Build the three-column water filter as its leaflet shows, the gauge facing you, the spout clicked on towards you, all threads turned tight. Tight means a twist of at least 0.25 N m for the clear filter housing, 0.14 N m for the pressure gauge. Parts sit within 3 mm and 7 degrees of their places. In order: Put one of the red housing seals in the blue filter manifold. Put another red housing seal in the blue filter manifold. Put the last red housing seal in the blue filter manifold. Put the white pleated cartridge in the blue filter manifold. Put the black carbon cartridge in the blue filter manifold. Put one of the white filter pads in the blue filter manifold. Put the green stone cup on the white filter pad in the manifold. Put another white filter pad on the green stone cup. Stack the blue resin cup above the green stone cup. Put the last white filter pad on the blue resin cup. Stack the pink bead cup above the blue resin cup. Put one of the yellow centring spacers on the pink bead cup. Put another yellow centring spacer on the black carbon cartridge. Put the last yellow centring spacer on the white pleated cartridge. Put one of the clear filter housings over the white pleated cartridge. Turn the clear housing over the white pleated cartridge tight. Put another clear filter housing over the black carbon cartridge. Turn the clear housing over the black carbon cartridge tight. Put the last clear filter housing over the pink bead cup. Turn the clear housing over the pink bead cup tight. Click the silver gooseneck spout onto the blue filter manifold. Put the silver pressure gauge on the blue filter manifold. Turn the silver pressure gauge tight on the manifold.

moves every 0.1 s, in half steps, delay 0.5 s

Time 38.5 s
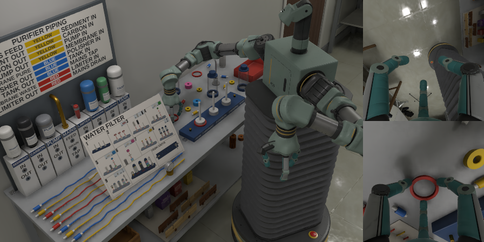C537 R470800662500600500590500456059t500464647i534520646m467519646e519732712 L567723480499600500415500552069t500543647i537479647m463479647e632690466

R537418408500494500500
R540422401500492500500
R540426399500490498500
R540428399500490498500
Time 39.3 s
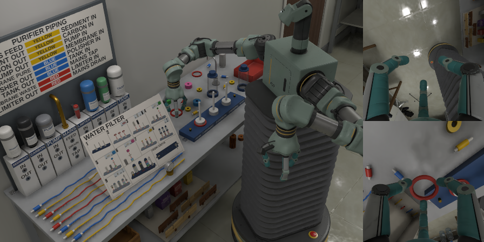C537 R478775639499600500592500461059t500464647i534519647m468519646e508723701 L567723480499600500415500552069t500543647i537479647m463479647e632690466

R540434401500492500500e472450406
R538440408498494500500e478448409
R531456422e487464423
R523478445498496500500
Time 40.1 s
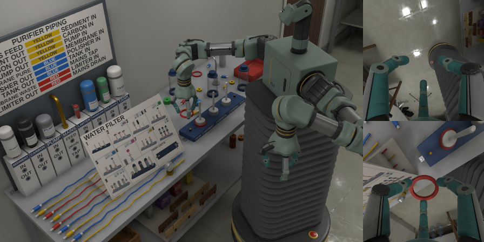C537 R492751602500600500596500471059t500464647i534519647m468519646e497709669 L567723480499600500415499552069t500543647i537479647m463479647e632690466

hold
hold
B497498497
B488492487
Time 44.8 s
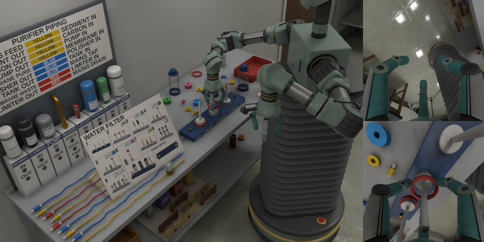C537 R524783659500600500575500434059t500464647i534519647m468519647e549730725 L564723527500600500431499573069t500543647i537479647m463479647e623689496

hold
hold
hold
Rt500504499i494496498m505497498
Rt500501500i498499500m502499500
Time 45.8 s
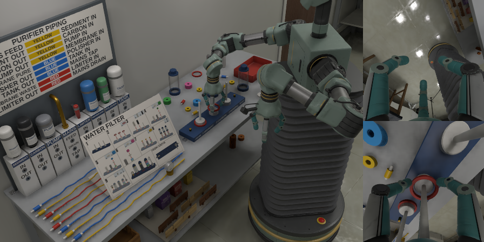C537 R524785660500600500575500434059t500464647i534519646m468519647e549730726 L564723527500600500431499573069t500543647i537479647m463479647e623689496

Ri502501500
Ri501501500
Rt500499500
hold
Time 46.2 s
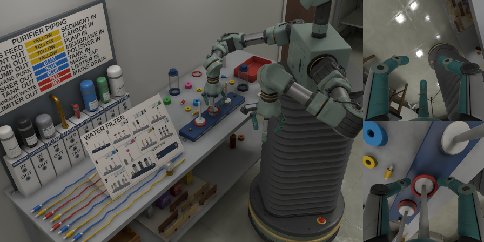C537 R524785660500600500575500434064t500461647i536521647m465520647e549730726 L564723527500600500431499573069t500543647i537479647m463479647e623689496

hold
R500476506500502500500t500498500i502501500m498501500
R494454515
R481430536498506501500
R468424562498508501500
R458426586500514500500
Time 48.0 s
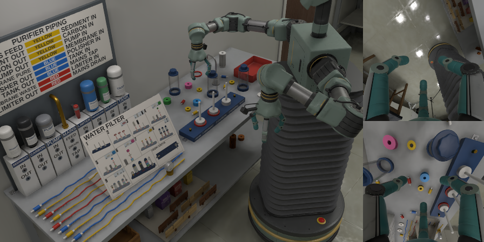C537 R505758706500600499547499412077t500453647i540523647m460523647e560710751 L564723527499600500431499573069t500543647i537479647m463479647e623689496

R502468630500530500500
R507476631500528500500
R512490629502526499500
R516512621503520501500
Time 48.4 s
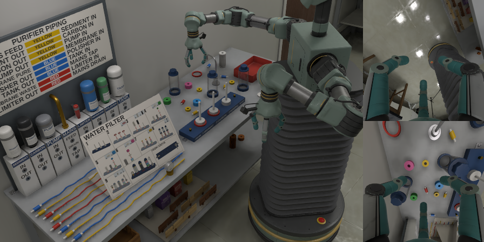C537 R502752730500600500528500404077t500453647i540523647m460523647e566706759 L564723527499600500431499573069t500543647i537479647m463479647e623689496

R518534608503516501500
R516564585501512502500
R512588561500508500500
R508610535
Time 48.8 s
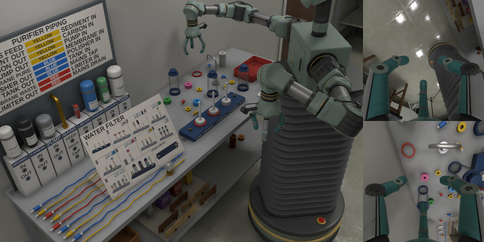C537 R503748754500600499510499401077t500453647i540523647m460523647e572702764 L564723527499600500431499573069t500543647i537479647m463479647e623689496

R505620515
R503620503
R504610499501502502500
R504584501
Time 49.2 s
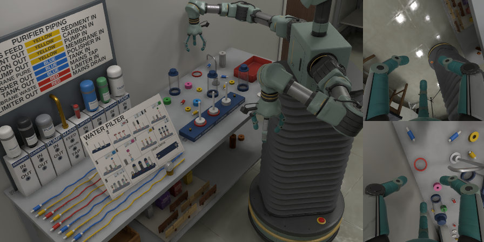C537 R506758770500600499502499400077t500453647i540523647m460523647e576706767 L564723527499600500431499573069t500543647i537479647m463479647e623689496

R504556499
R502528499
hold
hold
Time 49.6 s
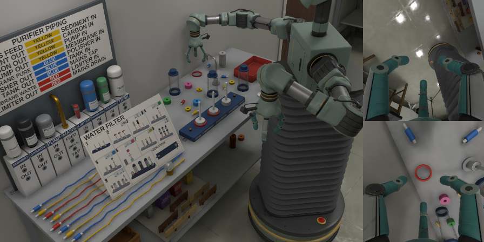C537 R506778773500600499501499400077t500453647i540523647m460523647e576715766 L564723527500600500431500573069t500543647i537479647m463479647e623689496

hold
hold
hold
hold
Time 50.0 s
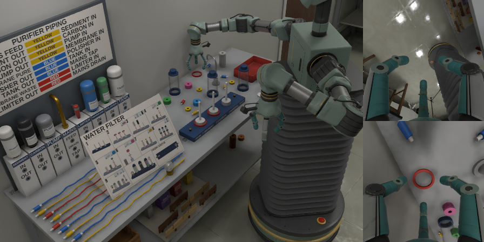C537 R506788773500600500500500400077t500453647i540523647m460523647e576721765 L564723527499600500431500573069t500543647i537479647m463479647e623689496

hold
hold
R504496499
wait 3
R502516499500498500500
R502536499502498499500
R501554497
R502556499
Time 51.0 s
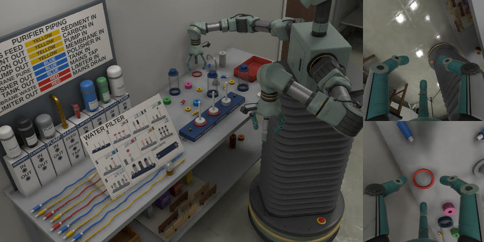C537 R506788772500600500500500400077t500453647i540523647m460523647e576721765 L564723527500600500431500573069t500543647i537479647m463479647e623689496

R502544499
R503526501
R502510499
hold
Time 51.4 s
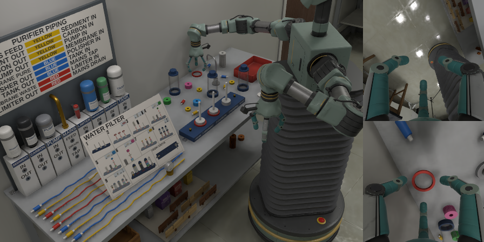C537 R506794772500600500501500400077t500453647i540523647m460523647e575724764 L564723527499600500431500573069t500543647i537479647m463479647e623689496

hold
hold
Rt500504500i496498500m504498500
Rt500512500i489494500m510494500
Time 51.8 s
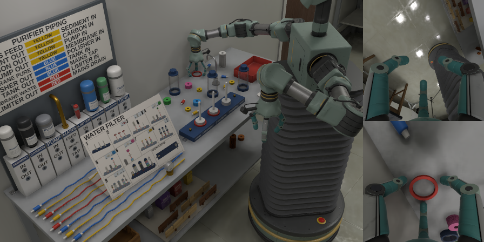C537 R506800773500600500501500400077t500453647i540523647m460523647e575727762 L564723527499600500431500573069t500543647i537479647m463479647e623689496

Rt500512500
Rt500511500i490494500m511494500
Rt500503499i497498499m504498499
R504502501t500505498i493496498m507496498
R504498501
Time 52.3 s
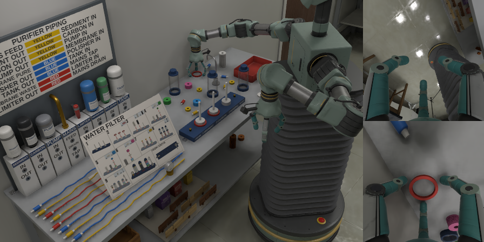C537 R506800772500600500501500400072t500457647i538522646m462522647e575727762 L564723527499600500431499573069t500543647i537479647m463479647e623689496

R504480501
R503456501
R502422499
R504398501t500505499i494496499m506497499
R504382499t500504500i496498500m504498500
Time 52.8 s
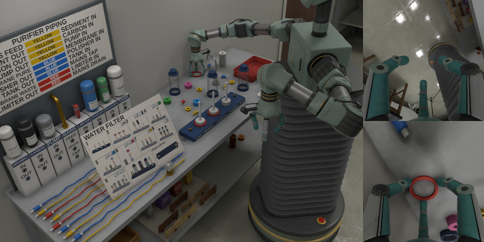C537 R506800772500600500501500400059t500464646i533519646m467519646e575727762 L564723527499600500431500573069t500543647i537479647m463479647e623689496

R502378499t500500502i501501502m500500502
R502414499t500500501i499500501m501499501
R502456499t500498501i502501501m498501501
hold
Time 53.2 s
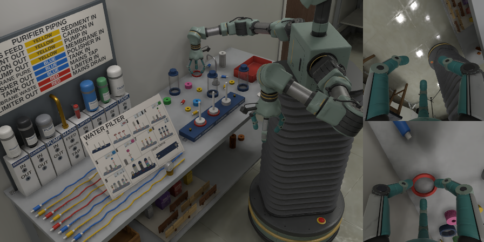C537 R506791772500600501501501400048t500468645i528516645m472516645e576721765 L564723527500600500431500573069t500543647i537479647m463479647e623689496

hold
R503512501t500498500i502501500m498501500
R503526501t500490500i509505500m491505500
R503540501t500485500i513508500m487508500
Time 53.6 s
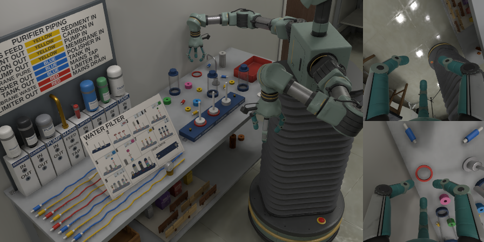C537 R506773772500600501501501400045t500469646i526515646m474515646e577713767 L564723527499600500431499573069t500543647i537479647m463479647e623689496

R502546499
R502548499
R504546499
R504540499
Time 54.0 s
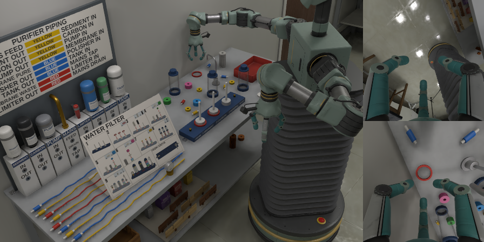C537 R506774773500600500501500400049t500468647i528516646m472516646e577714767 L564723527500600500431500573069t500543647i537479647m463479647e623689496

R502530499
R502518499
hold
hold
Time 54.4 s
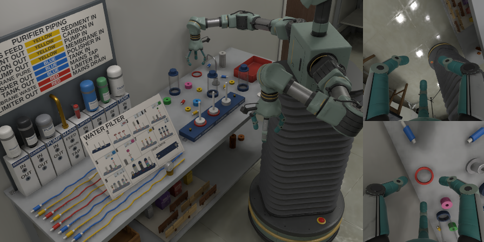C537 R506781773500600500501500400075t500454647i539523646m461523647e576717766 L564723527499600500431500573069t500543647i537479647m463479647e623689496

hold
hold
hold
hold
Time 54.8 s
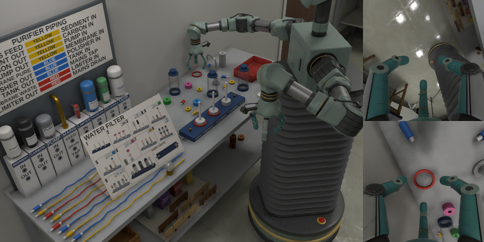C537 R506788773500600500501500400077t500453646i540523646m460523646e576721765 L564723527499600500431500573069t500543647i537479647m463479647e623689496

R501516497498500501500
R501536496
R501552496
R501554497
R502544499
R502528499
R502510499
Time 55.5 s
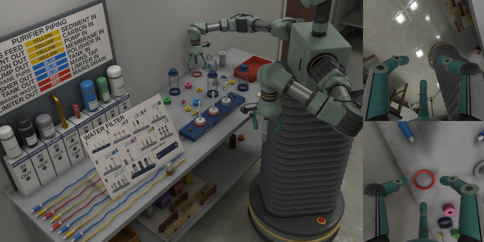C537 R506790772500600500501500400077t500453646i540523646m460523646e576722764 L564723527499600500431500573069t500543647i537479647m463479647e623689496

hold
hold
hold
Rt500504500i497498500m503498500
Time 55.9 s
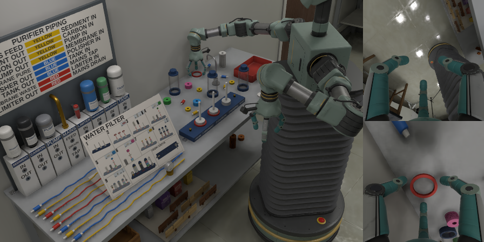C537 R506799772500600500501500400077t500453646i540523646m460523646e574727762 L564723527500600500431500573069t500543647i537479647m463479647e623689496

Rt500512500i490494500m510494500
Rt500512500
Rt500511500i490494500m510494500
Rt500505500i500500501m504498500
Rt500503499i497498499m504498499
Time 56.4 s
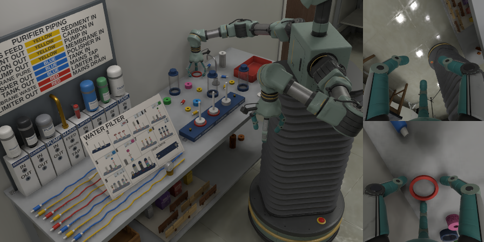C537 R506800772500600499501499400077t500454647i540523646m460523646e574727762 L564723527499600500431499573069t500543647i537479647m463479647e623689496

Rt500505498i493496498m507496498
hold
R504498501
R504482501
R504458501
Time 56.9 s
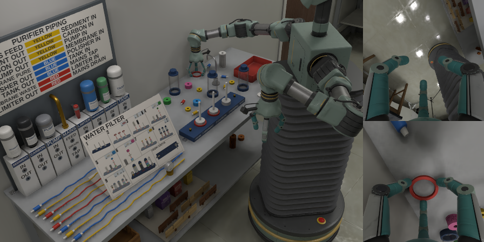C537 R506800772500600500501500400060t500463647i533519646m467519647e574727762 L564723527499600500431500573069t500543647i537479647m463479647e623689496

R502422499
R502396499
R502380499
R502374499
R502374499
R503378497
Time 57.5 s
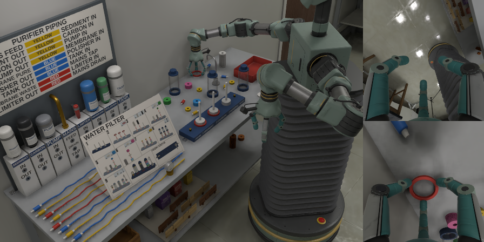C537 R506798772500600500501500400059t500464646i533519646m467519646e575725763 L564723527500600500431500573069t500543647i537479647m463479647e623689496

R507392485499498498500
R515408470499494498500
R527424442500488500500
R535436418500482500500
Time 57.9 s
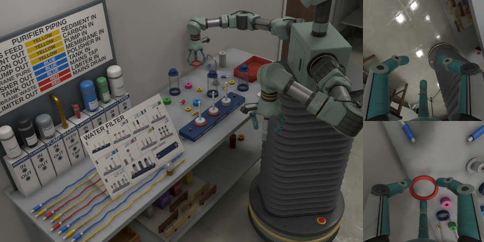C537 R506775772499600500501500400059t500464646i533519646m467519646e577713767 L564723527499600500431500573069t500543647i537479647m463479647e623689496

R544450398500476500500
R547464389499470498500
R547474385499464498500
R548480382499460498500
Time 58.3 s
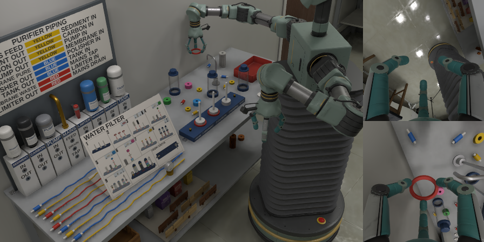C537 R506758770500600500502500400059t500464646i533519646m467519646e577706768 L564723527500600500431500573069t500543647i537479647m463479647e623689496

R548482382497458499500
R549484384497458499500
R549484384497458499500
R549486384500456500500
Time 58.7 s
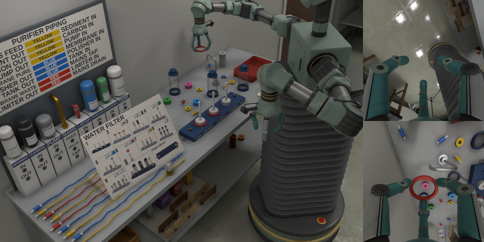C537 R514748751500600500519500402059t500464646i533519646m467519646e581702771 L564723527499600500431500573069t500543647i537479647m463479647e623689496

R549488384500456500500
R549492384499458498500
R549496384497460499500
R547504385497462499500
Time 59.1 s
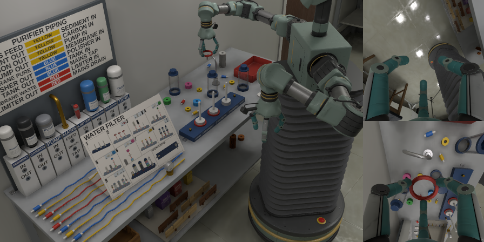C537 R523745729500600500544500410059t500464646i533519646m467519646e578702769 L564723527500600500431500573069t500543647i537479647m463479647e623689496

R548514386497466499500
R545526392500472500500
R539542411500478500500
R530554433500486500500
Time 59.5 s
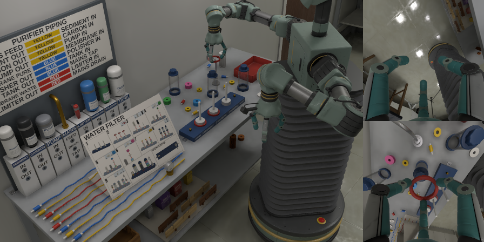C537 R531743708500600501566500425059t500464646i533519646m467519646e570701762 L564723527500600500431500573069t500543647i537479647m463479647e623689496

R519552462497492499500
R511542482
R505524496
hold
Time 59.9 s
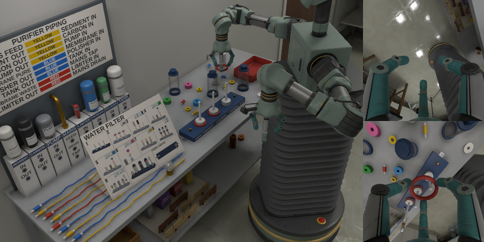C537 R539746689500600500579500439059t500464646i533519646m467519646e561703754 L564723527500600500431500573069t500543647i537479647m463479647e623689496

hold
hold
hold
hold
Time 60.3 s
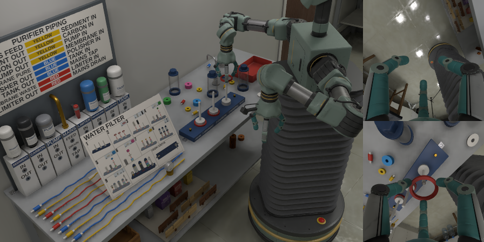C537 R542755680501600500583500445059t500464646i533519646m467519646e557710747 L564723527500600500431499573069t500543647i537479647m463479647e623689496

hold
hold
R501498504
R501500504
R501500504
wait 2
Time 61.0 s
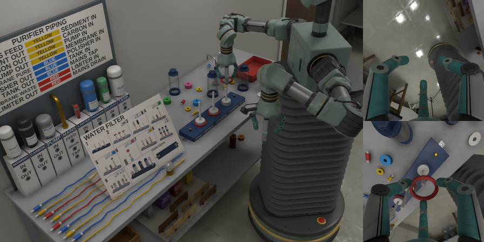C537 R543756680501600500583499445059t500464646i533519646m467519646e557711747 L564723527499600500431499573069t500543647i537479647m463479647e623689496

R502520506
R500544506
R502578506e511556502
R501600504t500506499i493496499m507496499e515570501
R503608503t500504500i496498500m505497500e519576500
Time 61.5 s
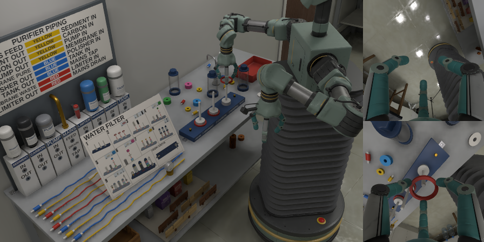C537 R543757680501600500583499445059t500464646i533519646m467519646e557711747 L564723527499600500431499573069t500543647i537479647m463479647e623689496

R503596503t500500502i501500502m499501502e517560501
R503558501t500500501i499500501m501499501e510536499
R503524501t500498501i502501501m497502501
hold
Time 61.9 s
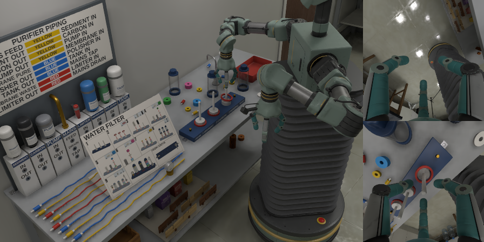C537 R542769680501600500583499445047t500468645i527516645m473515645e559720748 L564723527499600500431499573069t500543647i537479647m463479647e623689496

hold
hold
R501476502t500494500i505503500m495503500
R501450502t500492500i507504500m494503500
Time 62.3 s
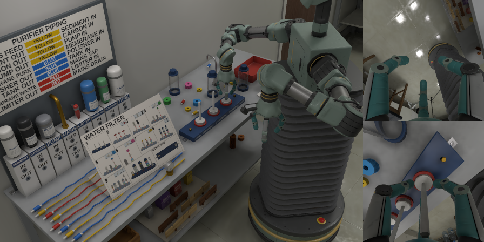C537 R542782681501600500583499445045t500469647i526515646m474515646e561728748 L564723527500600500431499573069t500543647i537479647m463479647e623689496

R501414502
R503392503t500497500i503502500m497502500
R502380512
R505382526
R505394551
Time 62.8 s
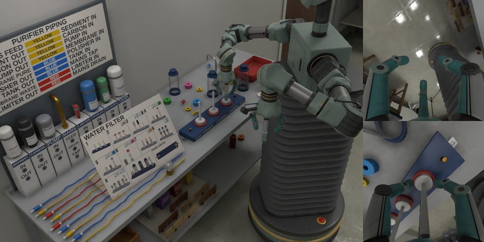C537 R542780681501600500583499445052t500466647i529517646m470517647e561725748 L564723527499600500431499573069t500543647i537479647m463479647e623689496

R506412578
R506436606
R508456622
R509474632
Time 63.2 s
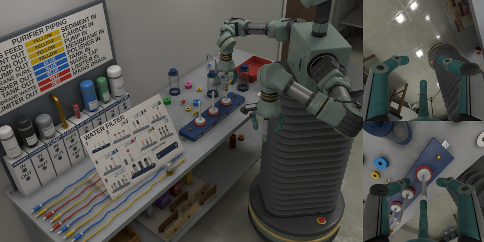C537 R542761682500600500583500445062t500461647i534519646m467519647e559713750 L564723527500600500431499573069t500543647i537479647m463479647e623689496

R508488635
R508500635
R507506633503498501500
R507510633
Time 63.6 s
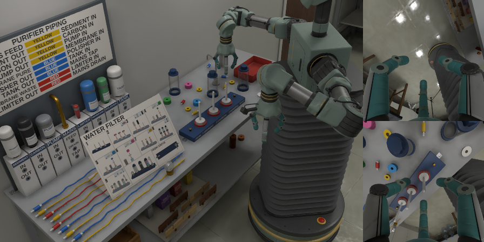C537 R543746696500600500583499445062t500461647i533519646m466520647e570703762 L564723527499600500431499573069t500543647i537479647m463479647e623689496

R509514632
R509518632
R509520632
R507520631
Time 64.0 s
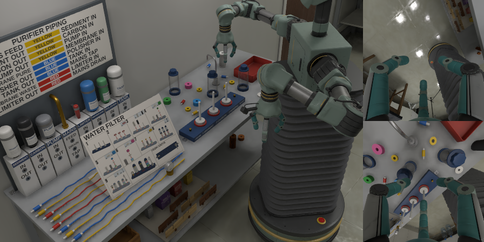C537 R544744720501600499583499445062t500461647i533519646m466520647e589701775 L564723527499600500431499573069t500543647i537479647m463479647e623689496

R507520631500498500500
R509522630
R508526628
R509534626
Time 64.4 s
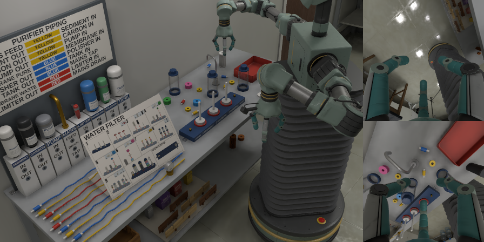C537 R545747745500600500584500446062t500461647i533519646m466520647e606702782 L564723527499600500431499573069t500543647i537479647m463479647e623689496

R507546620
R508560603
R506568580503500501500
R504562549
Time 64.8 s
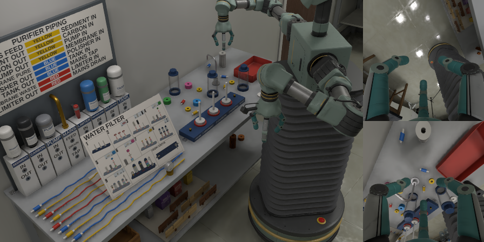C537 R546752769501600499584499446062t500461647i533519646m466520647e615702784 L564723527499600500431500573069t500543647i537479647m463479647e623689496

R502548525
R501526508
hold
hold
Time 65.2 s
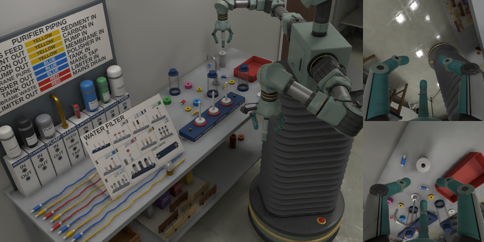C537 R547760788501600499584499446062t500461647i533519646m466520647e617703784 L564723527499600500431500573069t500543647i537479647m463479647e623689496

hold
hold
hold
hold
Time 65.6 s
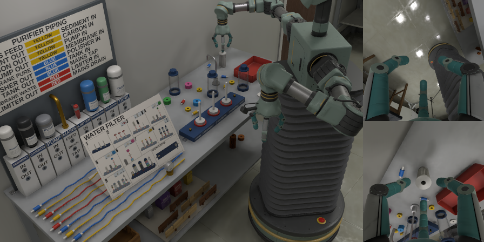C537 R547770795501600500584499446062t500461647i533519646m466520647e617704784 L564723527500600500431500573069t500543647i537479647m463479647e623689496

hold
R503496497
R502496495
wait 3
R501512496
R500530494501500502500
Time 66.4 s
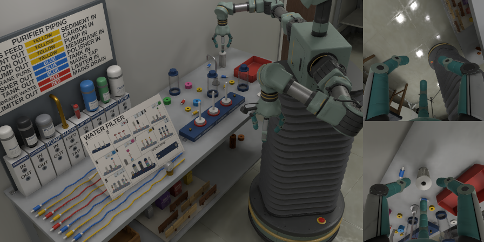C537 R548770795500600500584500446062t500461647i533519646m466520647e617704784 L564723527500600500431500573069t500543647i537479647m463479647e623689496

R502548495
R503554497
R502548499
R502536499
R502518499
